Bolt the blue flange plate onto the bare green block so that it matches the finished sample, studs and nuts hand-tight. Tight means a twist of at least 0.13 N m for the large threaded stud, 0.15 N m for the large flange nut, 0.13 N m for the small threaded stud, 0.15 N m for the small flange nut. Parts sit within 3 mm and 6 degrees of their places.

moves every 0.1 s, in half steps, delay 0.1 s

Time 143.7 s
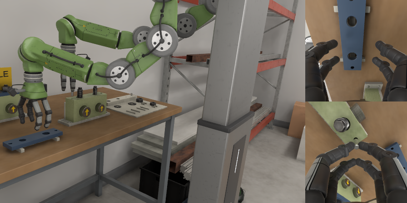C514 R411567540501600500536500407004t519491647i518511647m482505646r482494645e488508550 L398588486500600500418500557070t518544647i518458647m482458647r482543647e474536481

R500518502
R502520502
R503520503
R503520503
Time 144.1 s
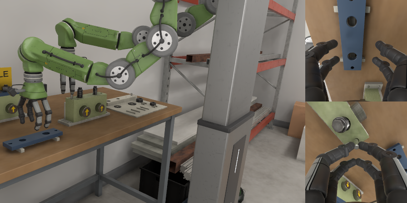C514 R411571541501600500536500407004t519491647i518511647m482505646r482494645e487508550 L397588486500600500418500557070t518544647i518458647m482458647r482543647e474536481

R503518503
R503508503
hold
hold
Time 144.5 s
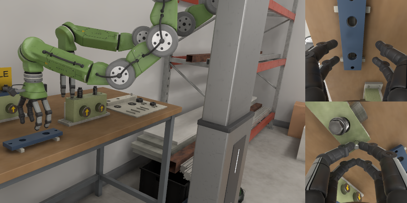C514 R411574541501600500536499407004t519491647i518511647m482505646r482494645e487508551 L398588486500600500418500557070t518544647i518458647m482458647r482543647e474536481

Rt500508497i500488495m500491496r500509496
Rt500499500i500499500m500499500r500501500
Ri500501500m500501500r500499500
Rt500499500i500501500m500501500r500499500
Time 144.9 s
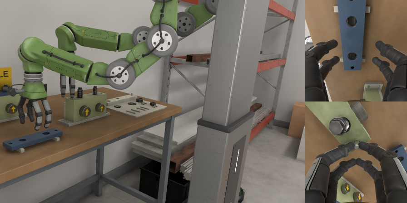C514 R411574541501600500536500407007t519490647i518512648m482506646r482493646e487509551 L398588486500600500418500557070t518544647i518458647m482458647r482543647e474536481

R504500501500502500500t500498499i500502499m500502499r500498499
R504496501t500497499i500502499m500502499r500498499
R504476501500500500500t500493500i500507499m500510500r500492500
R504452501t500494500i500506500m500510501r500492501
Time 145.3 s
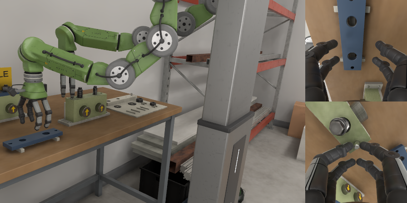C514 R411573541501600500535499406012t519487646i518515647m482508645r482491645e487508551 L397588486500600500418500557070t518544647i518458647m482458647r482543647e474536481

R507434506i500502500r500493501
R514430519500502500500
R526450551500510500500m500502500
R539476584500518500500
